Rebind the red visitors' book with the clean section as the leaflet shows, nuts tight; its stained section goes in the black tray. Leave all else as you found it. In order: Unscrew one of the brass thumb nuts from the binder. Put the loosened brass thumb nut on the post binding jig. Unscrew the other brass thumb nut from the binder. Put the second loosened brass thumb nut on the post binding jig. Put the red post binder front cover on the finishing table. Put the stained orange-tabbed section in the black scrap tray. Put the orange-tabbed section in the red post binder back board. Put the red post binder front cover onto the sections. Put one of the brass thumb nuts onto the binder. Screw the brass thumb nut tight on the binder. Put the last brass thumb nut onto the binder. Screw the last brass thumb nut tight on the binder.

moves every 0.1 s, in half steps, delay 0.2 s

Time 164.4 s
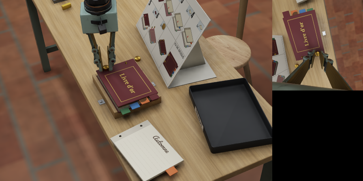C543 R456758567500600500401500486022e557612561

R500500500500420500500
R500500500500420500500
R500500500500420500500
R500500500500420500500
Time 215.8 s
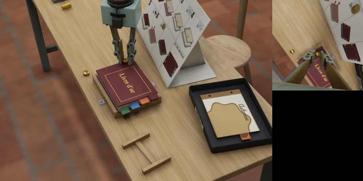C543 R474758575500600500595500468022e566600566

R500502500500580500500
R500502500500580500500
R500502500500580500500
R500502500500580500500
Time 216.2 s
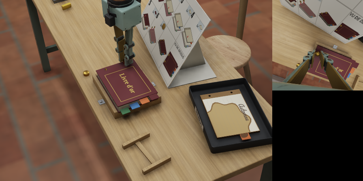C543 R474758575500600500557500418022e566600566

R500502500500582500500
R500502500500582500500
R500502500500580500500
R500502500500580500500
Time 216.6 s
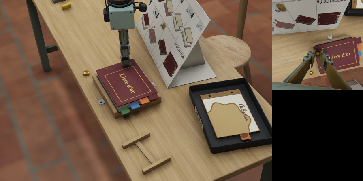C543 R474758575500600500507500400022e566600566

R500502500500580500500
R500502500500580500500
R500502500500580500500
R500502500500582500500
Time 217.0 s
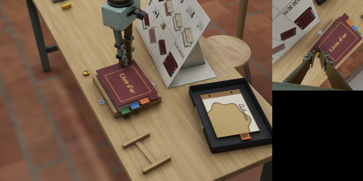C543 R474758575500600500441500419022e566600566

R500502500500582500500
R500502500500580500500
R500502500500580500500
R500502500500580500500
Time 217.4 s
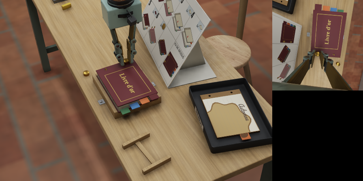C543 R474758575500600500405500470022e566600566

R500502500500580500500
R500502500500582500500
R500502500500582500500
R500502500500580500500
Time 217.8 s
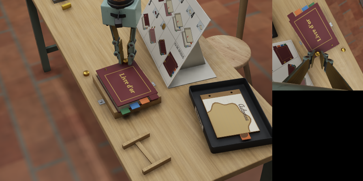C543 R474758575500600500405500531022e566600566

R500502500500580500500
R500502500500580500500
R500502500500580500500
R500502500500580500500
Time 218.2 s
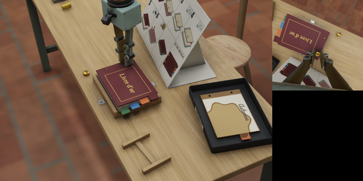C543 R474758575500600500441500581022e566600566

R500502500500562500500
R500502500500530500500
hold
hold
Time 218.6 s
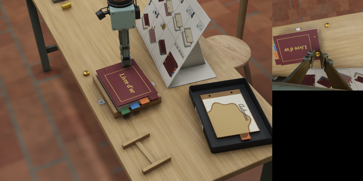C543 R474758575500600500486500599022e566600566

R500502500500498500510
hold
hold
hold
hold
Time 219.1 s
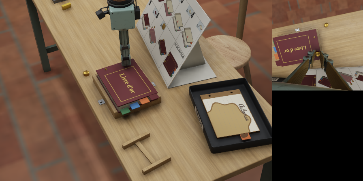C543 R474758575500600500489500599026e566600566

hold
R500500500500494500500
R500500500500466500500
R500500500500434500500
R500498500500420500500
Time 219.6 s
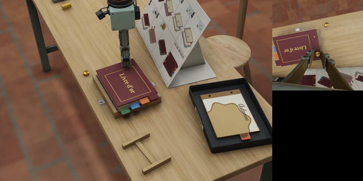C543 R474758575500600500487500599032e566600566

R500498500500420500500
R500500500500420500500
R500502500500418500500
R500500500500418500500
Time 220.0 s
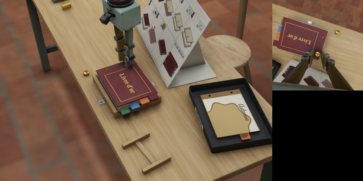C543 R474758575500600500443500582032e566600566

R500500500500420500500
R500500500500420500500
R500500500500420500500
R500500500500420500500
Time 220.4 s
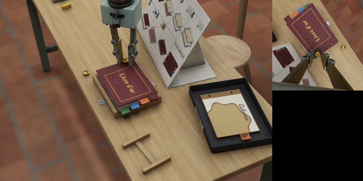C543 R474758575500600500403500526032e566600566

R500500500500420500500
R500500500500420500500
R500500500500420500500
R500500500500420500500
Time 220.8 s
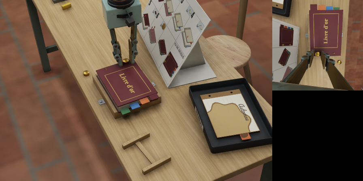C543 R474758575500600500404500472032e566600566

R500500500500418500500
R500500500500418500500
R500500500500420500500
R500500500500420500500
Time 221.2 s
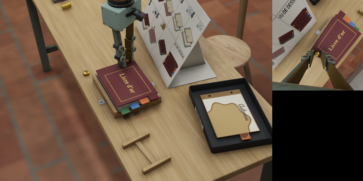C543 R474758575500600500445500416032e566600566

R500500500502420500500
R500500500502420500500
R500500500500420500500
R500500500500420500500
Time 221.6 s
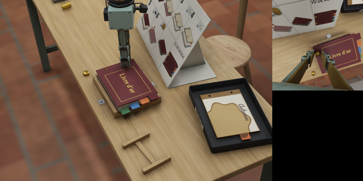C543 R474758575500600500497500400032e566600566

R500500500500420500500
R500500500500420500500
R500500500500420500500
R500500500500418500500
